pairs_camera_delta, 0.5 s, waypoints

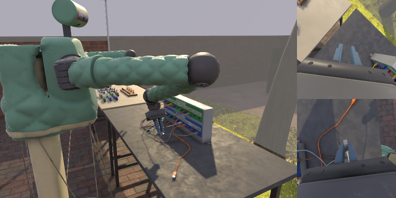R 68 179 1090, 27 95 -19, -87 15 -48, 13. L -79 -203 1706, 31 72 62, 80 15 -58, 24. Base. Camera 590, -2 -96 -28

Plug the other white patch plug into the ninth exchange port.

R: position x=+76 y=-65 z=+34 rotation rx=-0.8 ry=-34.4 rz=-9.8 grip=-13 | L: position x=+0 y=+0 z=+0 rotation rx=+0.0 ry=+0.0 rz=+0.0 | base forward=+0 left=+0 turn_left=+0.0
